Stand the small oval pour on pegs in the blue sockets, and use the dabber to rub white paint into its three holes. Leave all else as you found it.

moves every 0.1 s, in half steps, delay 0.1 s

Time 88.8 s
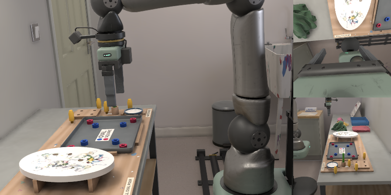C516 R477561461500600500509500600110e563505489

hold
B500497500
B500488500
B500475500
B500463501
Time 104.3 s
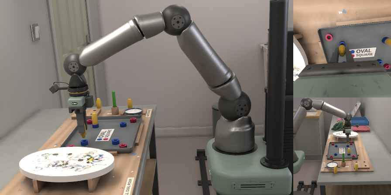C516 R437610543500600500509500600020e522521548

hold
R500508500
R500516502e497504490
R500522502e495504490
R500520500
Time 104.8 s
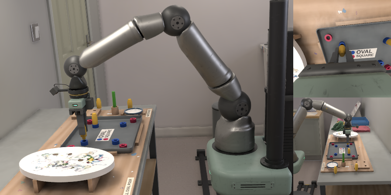C516 R437612543500600500510500600020e522521547

R500520500
R500520500
R500522500
R500522500
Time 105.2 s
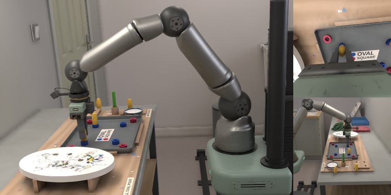C516 R437616543500600500509500600020e521522547

R500518500
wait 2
R500510500500500500516
R500504500500500500524
hold
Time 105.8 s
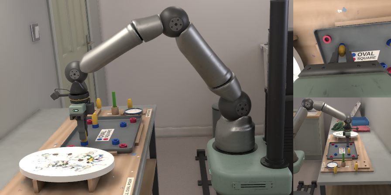C516 R437617543500600500510500600031e520522547

R500492500
R500482500
R500466502
R501444508
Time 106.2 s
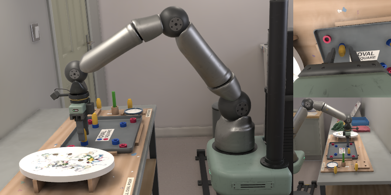C516 R437615543500600500510500600044e521522547

R500428522
R501440552
R502466580
R501490596
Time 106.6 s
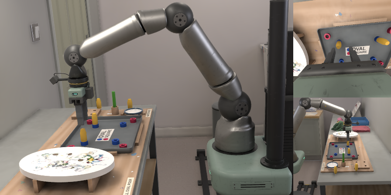C516 R437602549499600500509500600044e525519550

R500500600
R500506602
R502506604
R502506604
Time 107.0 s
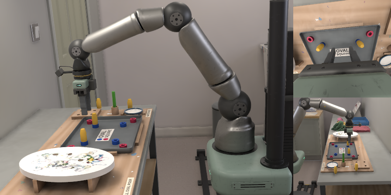C516 R437601571500600500509500600044e524519557

R500506604
R500506602
R502504602
R502504602
